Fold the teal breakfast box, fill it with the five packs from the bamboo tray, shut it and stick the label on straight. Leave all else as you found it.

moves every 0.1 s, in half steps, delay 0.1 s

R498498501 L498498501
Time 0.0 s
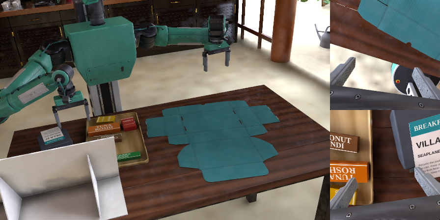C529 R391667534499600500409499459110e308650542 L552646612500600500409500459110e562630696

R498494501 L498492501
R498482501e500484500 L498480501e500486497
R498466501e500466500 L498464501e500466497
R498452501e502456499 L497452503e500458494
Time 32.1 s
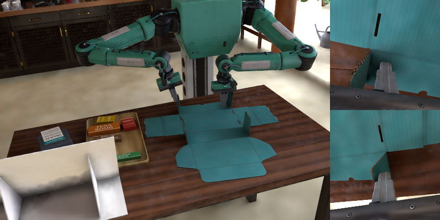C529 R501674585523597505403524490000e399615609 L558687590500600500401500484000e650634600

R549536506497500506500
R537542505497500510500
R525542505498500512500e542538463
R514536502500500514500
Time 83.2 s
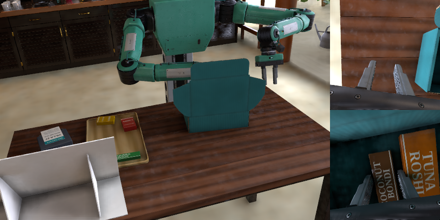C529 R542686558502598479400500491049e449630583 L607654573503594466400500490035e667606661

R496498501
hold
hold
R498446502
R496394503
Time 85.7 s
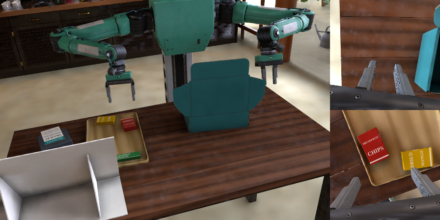C529 R434664572501598479400501496098e361604641 L606653573503594466400500490035e667606661

R427502509
hold
R500498500500500500500
hold
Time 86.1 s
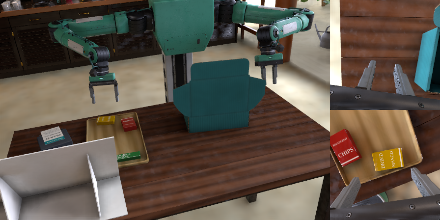C529 R417664574501598479400500498098e356598653 L606653573503594466400500490035e667606661

hold
hold
hold
R505500503
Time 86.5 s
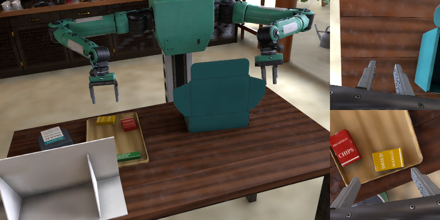C529 R418664574501598479400500498098e356598654 L606653573503594466400500490035e667606660

hold
hold
hold
R493526483500498500500
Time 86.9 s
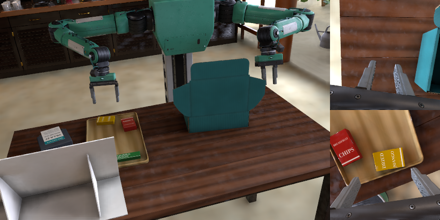C529 R418665574501598479400500498098e356598653 L606653573503594466400500490035e667606661

R485558466
R485576466500498500500
R490576477
R495562491
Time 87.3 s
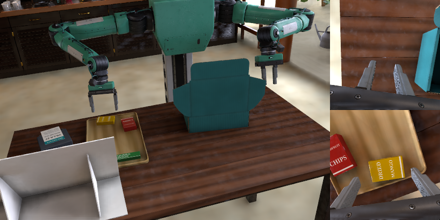C529 R416675568501598480400500497098e357601649 L606653573503594466400500490035e667606661

R498542500
R501522504
hold
hold
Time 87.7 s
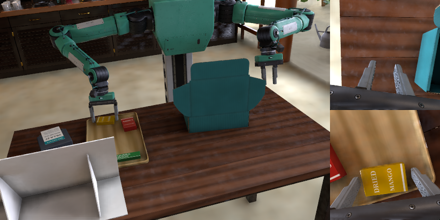C529 R415686567501598479400500496098e358604647 L606653573503594466400500490035e667606661

R500498502500500500474
hold
hold
hold
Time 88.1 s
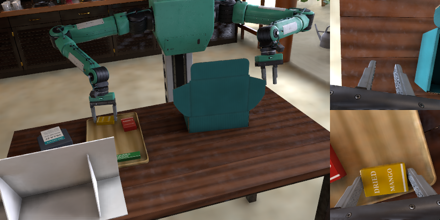C529 R415686567501598479400500496080e358604647 L606653573503594466400500490035e667606661

hold
hold
R520450501500506500504
R546408499500514500500e505492479
R581410498500526500500
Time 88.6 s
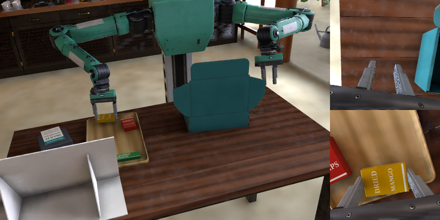C529 R418679567500598479400500500079e358604647 L606653573503594466400500490035e667606661

R607440498500536500500
R621460497500542500500
R625466497500544500500
R625470497500542500500
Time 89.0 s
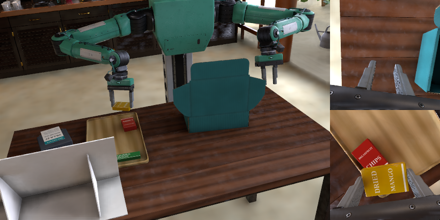C529 R441667566495598480404500527079e365608631 L606653573503594466400500490035e667606661

R625476499500542500500
R627484498500542500500e606528388
R627490498500542500500
R627490496500542498500
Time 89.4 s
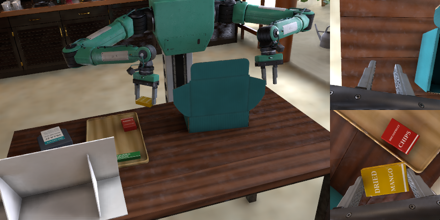C529 R468663565488598483417500556079e385616607 L606653573503594466400500490035e667606661

R627492498500542498500e623500416
R627492498500542500500e623464420
R625492499500542500500e623456432
R627492498500542498500e629466445
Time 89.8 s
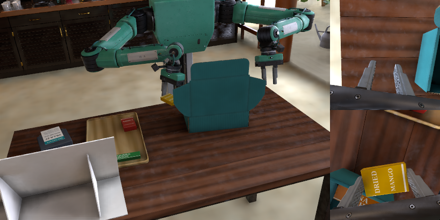C529 R496662564483598487438499579079e411615589 L607654573503594466400500490035e667606661

R627492498498542498500e631486459
R625492499498542498500e631500472
R625492499500542498500e635508483
R627492498500542498500e637506493
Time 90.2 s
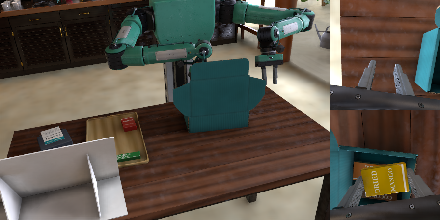C529 R524661563480598493466500594079e439611579 L607654573503594466400500490035e667606661

R627496498500538498500e638504503
R623510499498526498500e631506512
R609530497498514498500e614508519
R568570497
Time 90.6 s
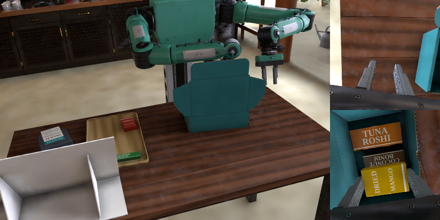C529 R551662563479598498490500599079e469612580 L607654573503594466400500490035e667606661

R526604498
R500606498
R494584499500500498514
R496546501500500498509
